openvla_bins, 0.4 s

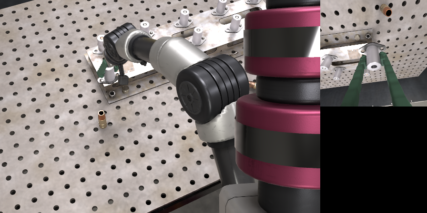R -161 -113 1224, -27 18 95, -86 41 -32, 31. Camera 1138, 4 -56 -83

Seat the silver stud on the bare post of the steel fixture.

129 74 166 128 128 128 49
